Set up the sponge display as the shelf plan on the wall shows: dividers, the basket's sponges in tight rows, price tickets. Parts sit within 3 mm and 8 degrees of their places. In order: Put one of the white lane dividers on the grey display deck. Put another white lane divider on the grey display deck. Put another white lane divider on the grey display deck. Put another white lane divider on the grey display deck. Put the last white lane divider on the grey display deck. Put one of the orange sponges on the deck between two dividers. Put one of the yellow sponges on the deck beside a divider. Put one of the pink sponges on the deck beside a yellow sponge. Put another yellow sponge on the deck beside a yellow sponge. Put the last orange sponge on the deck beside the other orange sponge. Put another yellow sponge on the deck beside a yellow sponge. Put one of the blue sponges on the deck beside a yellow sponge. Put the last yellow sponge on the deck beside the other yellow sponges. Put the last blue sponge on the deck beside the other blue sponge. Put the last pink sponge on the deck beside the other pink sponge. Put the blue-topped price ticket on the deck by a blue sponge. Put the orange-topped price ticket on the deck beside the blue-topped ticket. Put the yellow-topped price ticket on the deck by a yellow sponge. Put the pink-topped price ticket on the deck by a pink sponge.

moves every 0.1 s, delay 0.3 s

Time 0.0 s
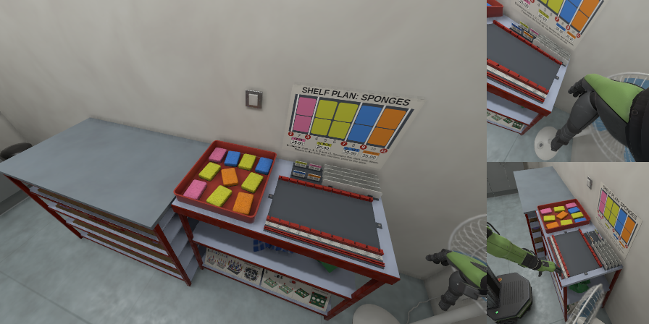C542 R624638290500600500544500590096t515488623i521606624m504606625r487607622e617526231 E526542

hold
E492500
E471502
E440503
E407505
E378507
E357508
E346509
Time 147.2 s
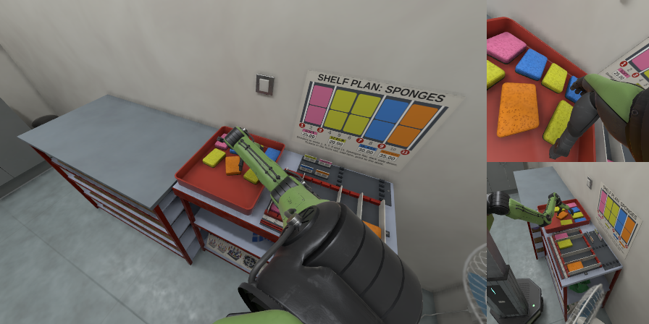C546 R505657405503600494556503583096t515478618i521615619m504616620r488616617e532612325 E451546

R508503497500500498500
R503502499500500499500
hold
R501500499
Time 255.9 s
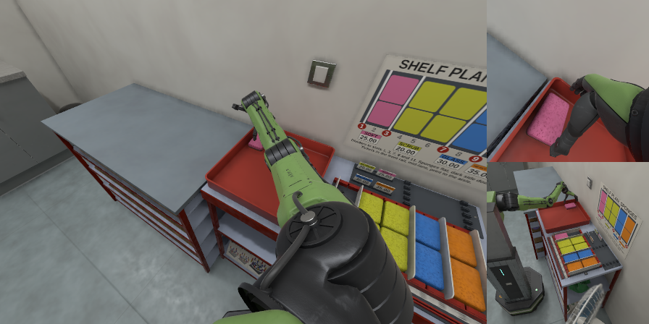C546 R520635432505600497552500585096t515481619i521613620m504614622r487614617e526590341 E451546

R496504502501499501500
R493509505502498502500
R493517505502498503500
R495523504502499503500
R498524502
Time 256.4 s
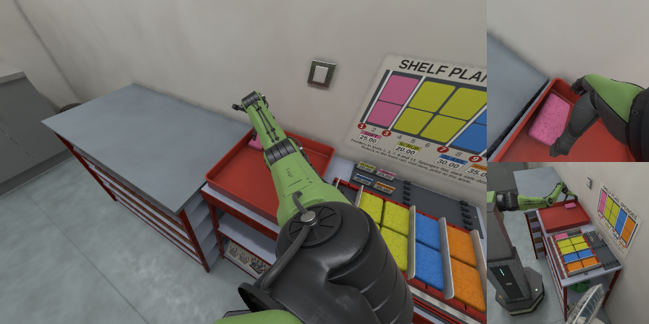C546 R519635432505600497552500586096t515481619i521613620m504614622r487614617e526590341 E451546

R499521500501499501500
R500516500501499501500
R500511500
R500505500
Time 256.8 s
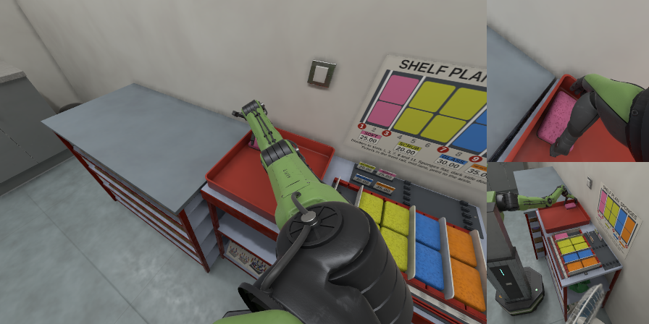C546 R517645434501600500550500587096t515481619i521613620m504614622r487614617e523591340 E451546

hold
hold
Rt500504503i500495503m500495503r500496502
Rt500505503m500494503r500495503
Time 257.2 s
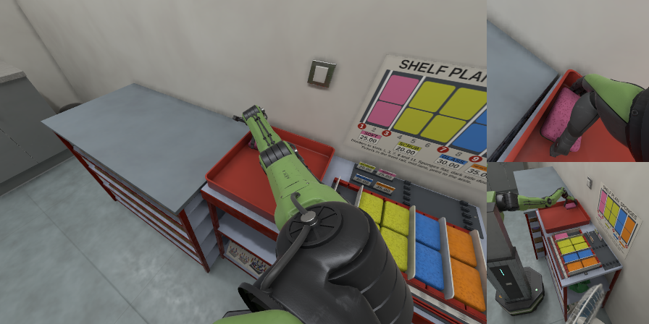C546 R517649434500600500549500587096t515481619i521613620m504614622r487614617e523592340 E451546

Rt500506503i500494503m500494503
Rt500506503i500494503m500494502r500496502
Rt500507502i500497501m500498500r500494502
Ri500497501r500494501
R500500500t500505502m500499500
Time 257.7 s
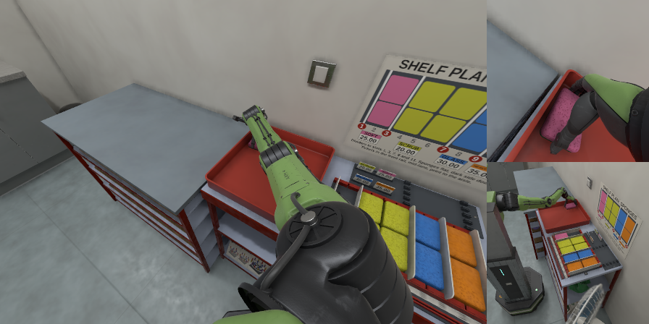C546 R517649434500600501549500587096t515484622i521609623m504609624r487610620e523592340 E451546

R500496500
R500491500
R499482500499501499500
R499473500499501498500
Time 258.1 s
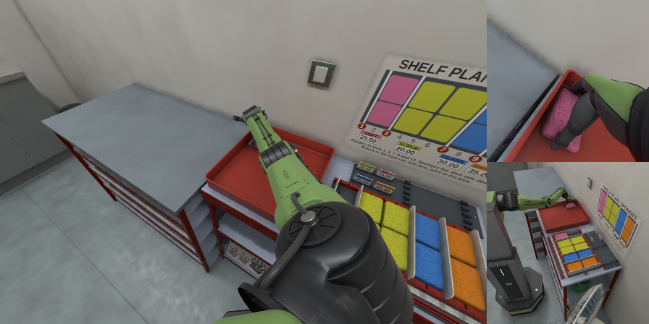C546 R517649434500600501549500587096t515488623i521607624m504607624r487605621e523592340 E451546

R499464500499500498500
R499461500499500498500
R500466500
R500476499
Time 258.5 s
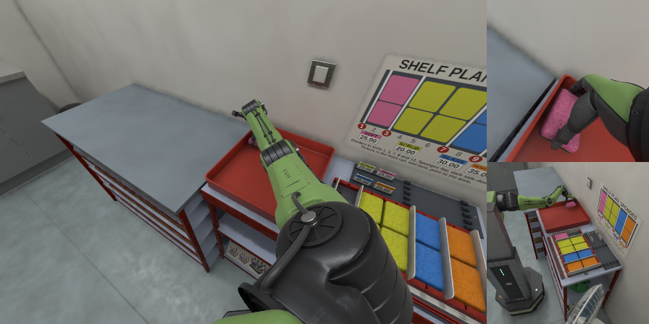C546 R517642434501600500550500587096t515490624i521606624m504607625r487604621e524591340 E451546

R500487499
hold
hold
hold
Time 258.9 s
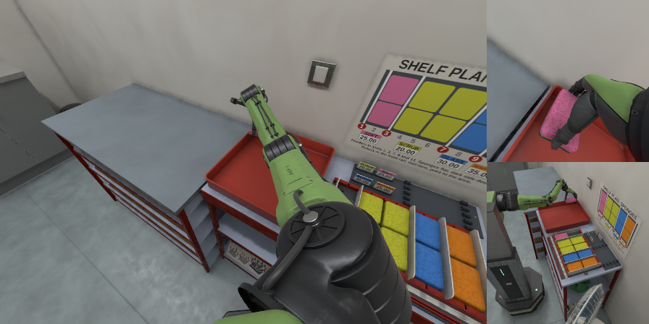C546 R517629434503600499550499587096t515490624i521606624m504607625r487604621e525588342 E451546

B497500498
B489500491
B477500482
B465501472
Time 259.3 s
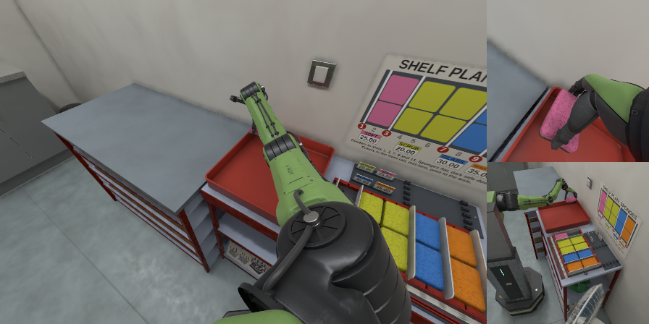C546 R517627434503600499550499587096t515490624i521606624m504607625r487604621e525587342 E451546

R504498498 B454502463
R504498498 B445502456
R502498499 B439503453
R500498499500500500500 B435503449
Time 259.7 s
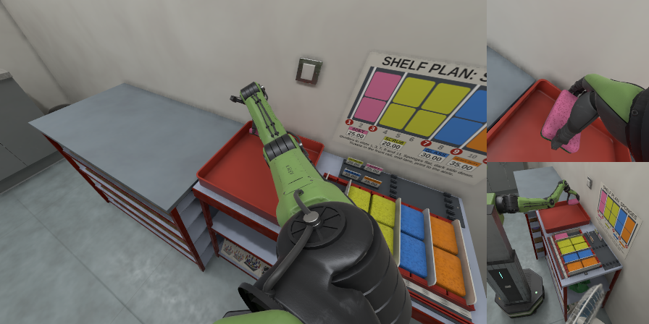C546 R518627434504600498550499587096t515490624i521606624m504607625r487604621e529587339 E451546

B432503448
R500499499 B433503449
B437503450
B443503455
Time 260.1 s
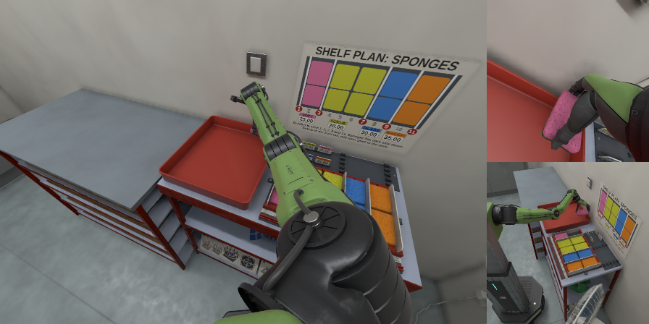C546 R518627434504600499550499586096t515490624i521606624m504607625r487604621e525587342 E451546

B450502463
B460501471
R497501500 B471501479
B484501487
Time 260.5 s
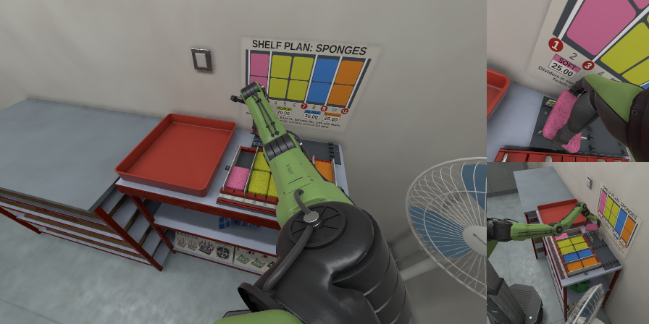C546 R517627434503600499550500586096t515490624i521606624m504607625r487604621e524587342 E451546

R496501501
R496501501
hold
hold
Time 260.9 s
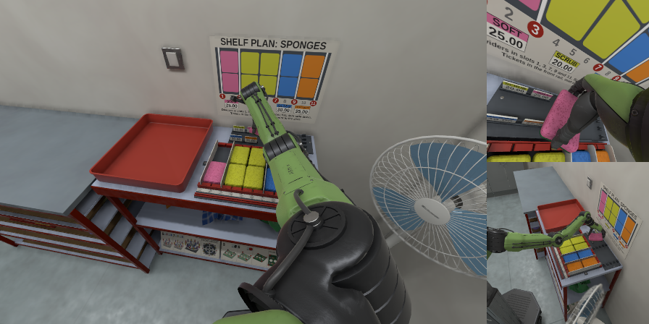C546 R517627434503600499550499587096t515490624i521606624m504607625r487604621e524587343 E451546

hold
hold
hold
hold
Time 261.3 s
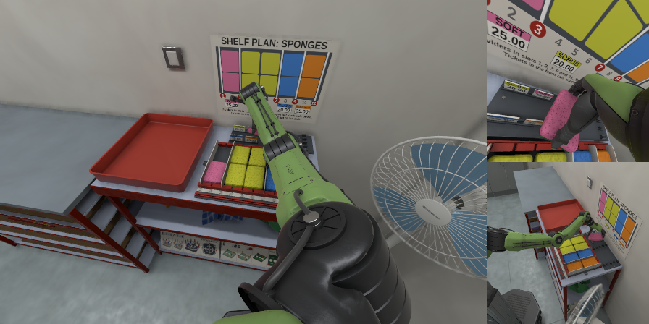C546 R517627434503600499550500587096t515490624i521606624m504607625r487604621e525587342 E451546

hold
hold
R492498497500498500500
R481497494500496500500
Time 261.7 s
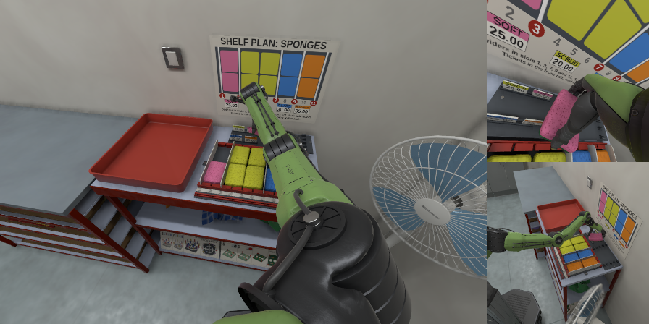C546 R517627434503600499550500587096t515490624i521606624m504607625r487604621e525587342 E451546

R467497489500494500500
R458497484499492501500
R453497480499490501500
R452498478499490501500
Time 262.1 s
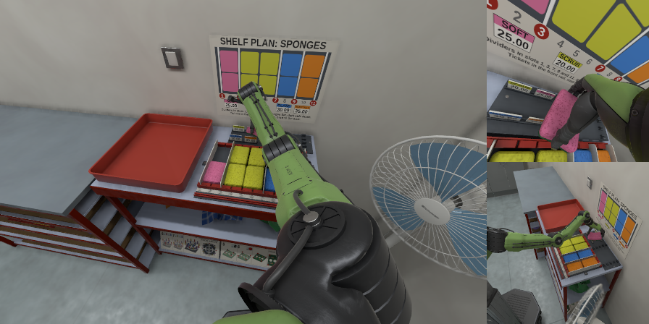C546 R513626433503600499548500588096t515490624i521606624m504607625r487604621e524588342 E451546

R452500476499490502500
R453502474499490502500
R456505474499490502500
R461509475498491502500
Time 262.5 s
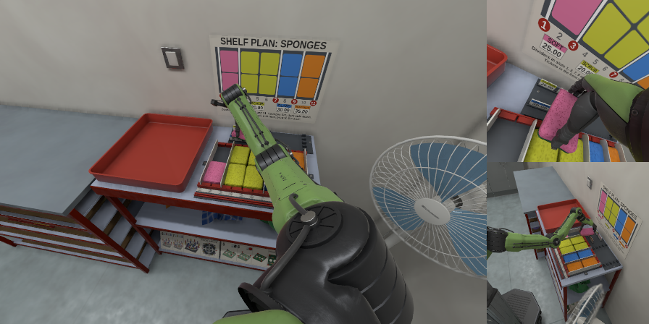C546 R495625425502600498536501593096t515490624i521606624m504607625r487604621e519594338 E451546

R472513481498493502500
R483516488499496501500
R492519494
R497520498500499501500
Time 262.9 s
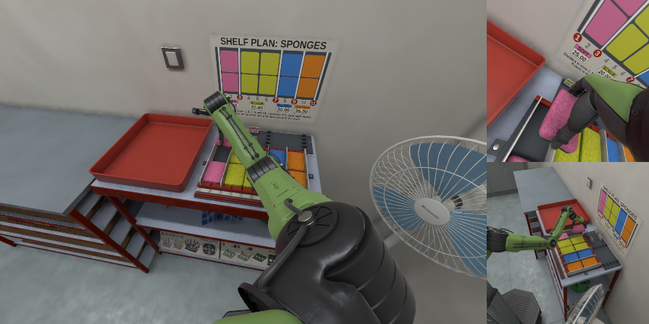C546 R479627416500600498524502597096t515490624i521606624m504607625r487604621e513601334 E451546

R499522500
R500522500500500501500
R500521500
R500519500500500501500
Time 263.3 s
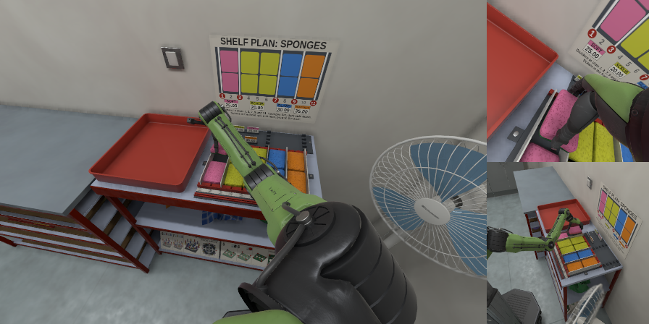C546 R473635411499600496518504598096t515490624i521606624m504607625r487604621e512605331 E451546

R500513500
R501508500
R500503500t500499499i500501499m500501499r500501499
Rt500494498i500505498m500505498r500506498
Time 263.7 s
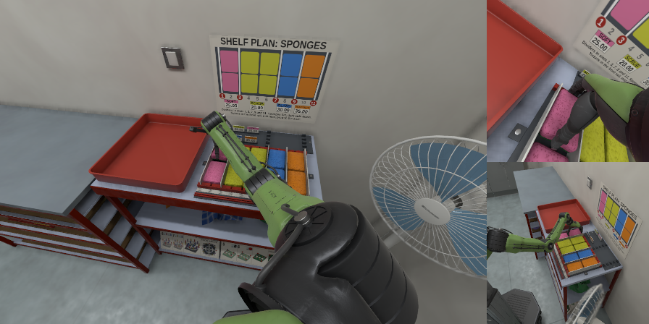C546 R473644411498600496518504598096t515490624i521606624m504607625r487604621e513608329 E451546

Rt500491496i500507497m500507497r500509497
Rt500492496i500506497r500509497
Ri500503498r500505498
Ri500501499
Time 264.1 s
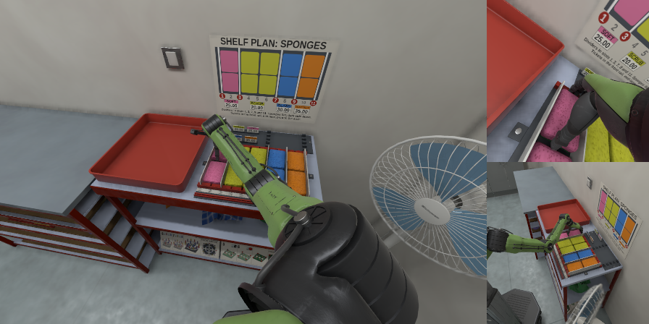C546 R473646411497600496518504598096t515487623i521608623m504609624r487606620e513608328 E451546

hold
Rt500501500
Rt500501500
Rt500499499i500502499m500502498r500502499
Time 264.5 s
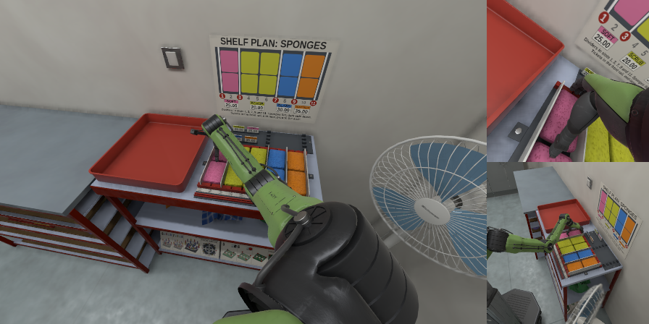C546 R473646411497600496518504598096t515480620i521613620m504614622r487614617e513608328 E451546

R500496500
R500490499
R499480495500500499500
R498474491
R498474489500500499500
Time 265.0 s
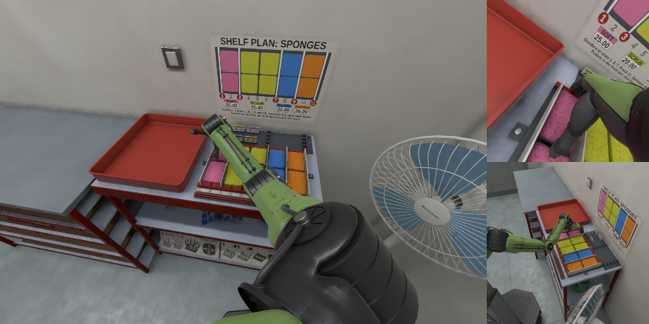C546 R473645411497600496518504598096t515479618i521615619m504615620r487616617e513608328 E451546

R498479489
R498487493
R499494497
hold
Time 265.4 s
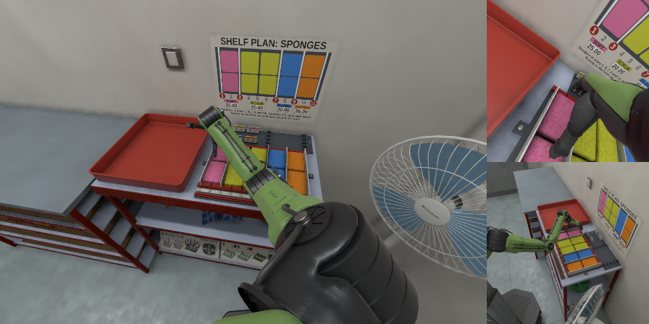C546 R472635407499600497518504598096t515479618i521615619m504616620r487616616e513607329 E451546

hold
hold
hold
Rt500502501i501497501m500498501r500492502
Rt500505503i502494504m501495503r500458500
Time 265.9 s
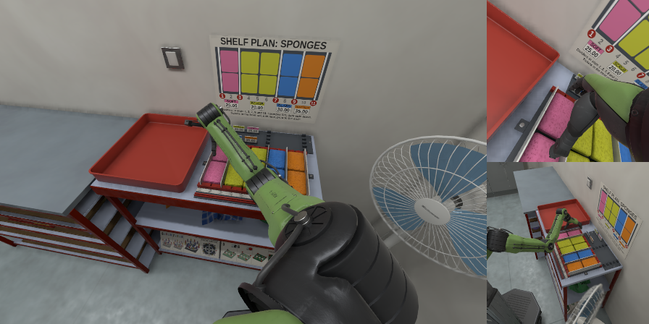C546 R472632406499600496518504598096t515479618i521615619m504616620r487616616e513607329 E451546

Rt500508505i502492505m502493505r501434479
Rt500509504m502493504r503438456
Rt500505503r504467456
Ri500498501
Rr500498491
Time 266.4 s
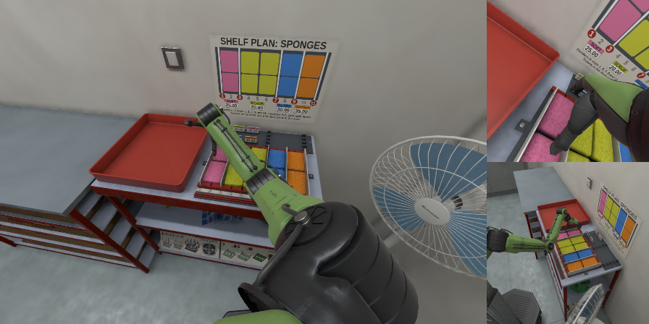C546 R472633406499600496518504598096t515484622i523609623m505610624r486559607e513607329 E451546

Rr500500494
Rr500500495 B504500500
B517500501
R498500500 B533500499
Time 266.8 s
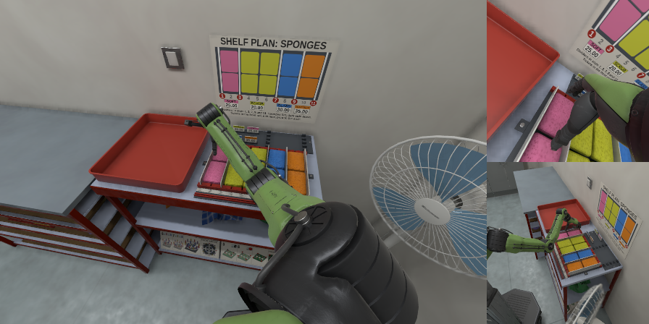C546 R472632406499600496518504598096t515488623i523606624m506607625r490540571e513607329 E451546

B544499492
R497503503 B545499490
B537499491
B522499492
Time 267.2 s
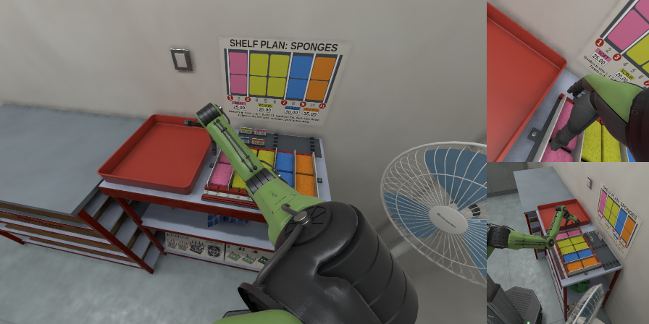C546 R471632406498600497518504598096t515488623i523605624m506607625r490540566e512607330 E451546

hold
hold
hold
hold
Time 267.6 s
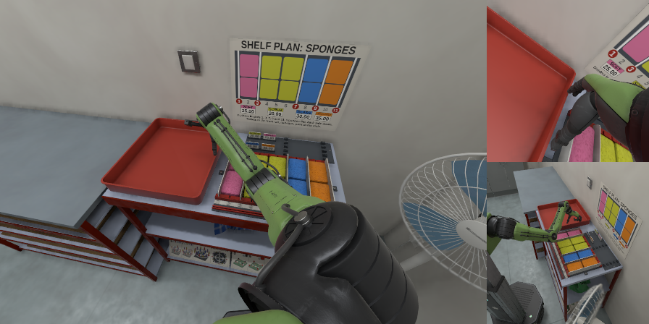C546 R472633406499600496518504598096t515488623i523605624m506607625r490540566e514607328 E451546

hold
hold
hold
hold
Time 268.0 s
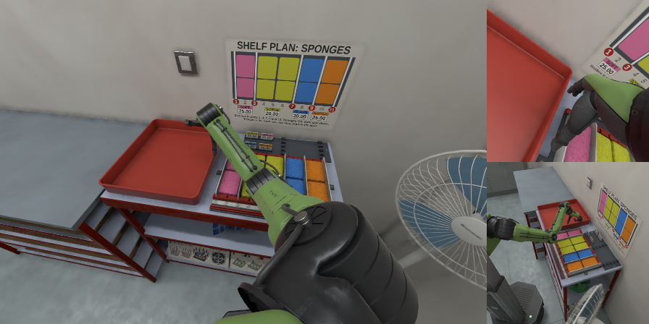C546 R472632406499600496518504598096t515488623i523605624m506607625r490540566e513607329 E451546

hold
R500500501t500502501i500499501m500498501 B500500500
R507500502501500499500t500513501i500491501m500490500
R515499505504501498500t500516501i500487501m500488500
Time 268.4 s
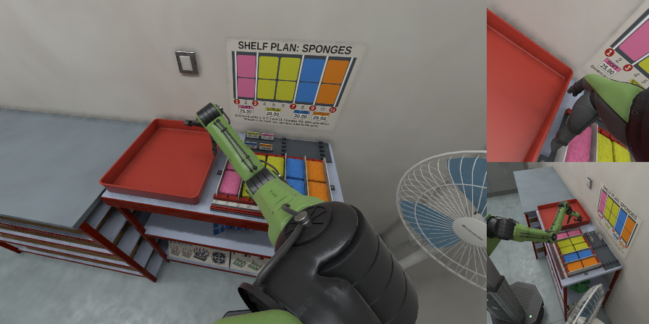C546 R472632406499600496518504598096t515488623i523605624m506607625r490540566e513607329 E451546

R526498510507501497500t500513501i500487500m500488500
R536497515510501496500i500489499m500488500
R541496518512501496500i500489500m500488500
R542495519514501496500t500501498i500488500m500488500
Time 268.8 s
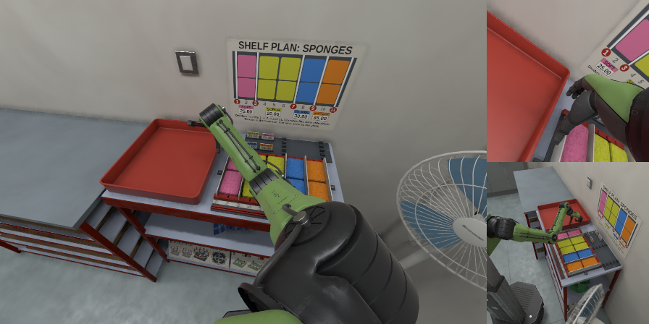C546 R476632408500600500519500598080t515500624i523594626m506596625r490540566e516608329 E451546

R543497518514500497500t500506499i500487500m500488500
R542502516513499497500t500509499i500488500m500488500
R536509512510499497500t500510500i500488500m500488500
R528515508507498498500t500511500i500489500m500488500
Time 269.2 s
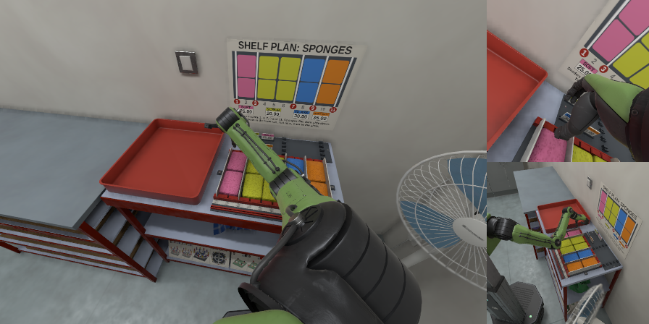C546 R491631415506599515520484597063t515505625i523581625m506583625r490540566e530608329 E451546

R517514504t500511500i500495500m500489500
R507509502t500511500i500495500m500495500
R502505501501500501500t500511500m500496500
Rt500503500i500499500m500499500
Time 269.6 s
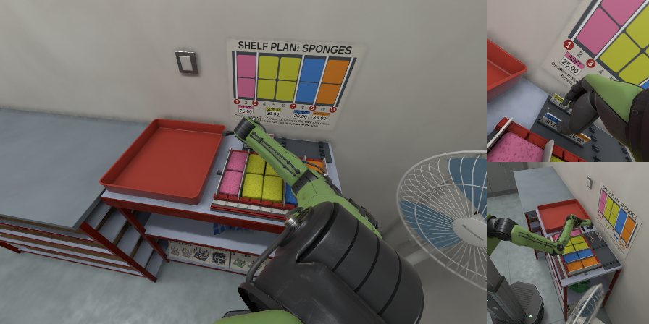C546 R507635421509595530517468593032t515518625i523564625m506566625r490540566e545606327 E451546

R501501499500500500500t500503499i500497499m500496499r500501498
R500501499t500503500i500499500m500499500r500501500
Rt500503500i500499500m500499500
Rt500504500i500499500m500499500r500500498
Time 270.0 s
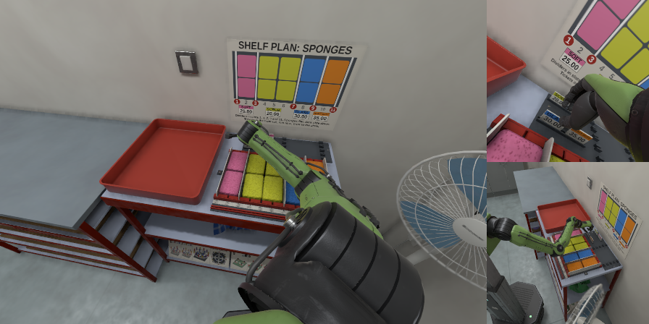C546 R508637422508595531517468593019t515528625i523562625m506561625r490540566e548606326 E451546

Rt500501500i501500500m500501500r500499500
Rt500504499i500498499m500499499r500500499
R500500500t500501500i500501500m500501500r500500501
R500503500r500500501
R500507500500500501500
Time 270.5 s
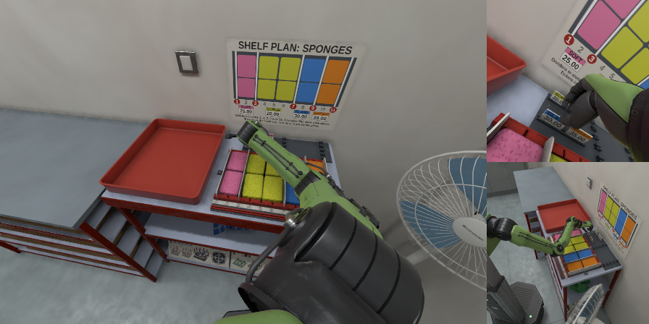C546 R508637421508595531517468593013t515532624i524560625m506560625r490540565e548606326 E451546

R501511500
R501513499500499502500
R500512498
R499509498499500501500
R499506498
